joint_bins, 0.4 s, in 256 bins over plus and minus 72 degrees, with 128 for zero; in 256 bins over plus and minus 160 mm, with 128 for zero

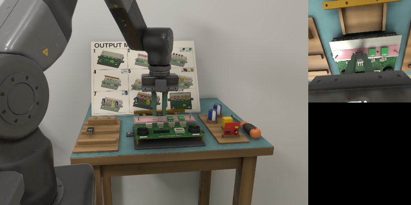R joints 33 47 87 0 46 -28, 447 -330 70, -1 0 -100, -9 -100 0, 19. Torso joints 455. Base. Camera -345 -162 360, 94 -18 -30, -19 -98 0

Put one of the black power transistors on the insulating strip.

128 129 128 128 128 128 0 128 128 128 128
